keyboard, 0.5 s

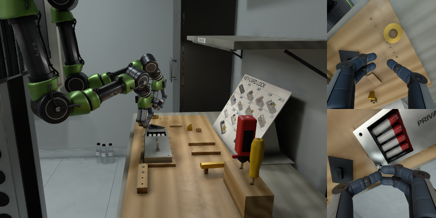R -77 398 1145, 0 100 1, -38 1 -93, 0, tips 0 -8 130, 12 8 131, -12 4 129. L -26 370 1375, 0 100 1, 61 0 79, 21, tips 0 20 145, 12 -19 146, -12 -19 146. Base. Camera 465, 0 27 96, 100 0 0

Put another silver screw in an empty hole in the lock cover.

R> f2 L> x1
